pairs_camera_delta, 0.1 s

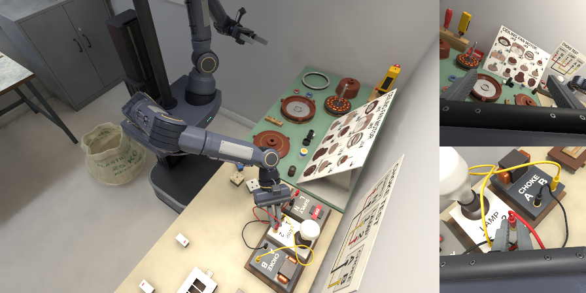R 185 252 800, 17 97 14, -98 19 -9, 11. L 179 -481 1118, 72 57 -39, -62 28 -73, 110. Base. Camera 876, -4 -61 -79

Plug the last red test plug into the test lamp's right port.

R: position x=+0 y=+4 z=+3 grip=-11 | L: position x=+0 y=+0 z=+0 rotation rx=+0.0 ry=+0.0 rz=+0.0 | base forward=+0 left=+0 turn_left=+0.0
